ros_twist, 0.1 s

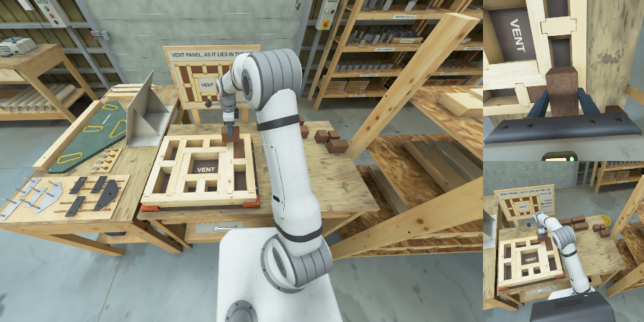R 627 181 174, 0 -1 -100, 100 0 0, 56. Base. Head -2 52. Camera -1 147 718, 62 -2 -79, -4 -100 0

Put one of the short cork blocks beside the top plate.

twist: {linear: {x: 0.003, y: 0.174, z: -0.031}, angular: {x: 0.00, y: 0.00, z: 0.00}}
gripper: {position: 0.045}
cmd_vel: {linear: {x: 0.000, y: 0.000}, angular: {z: 0.00}}
head: {pan: 0.00, tilt: 0.00}
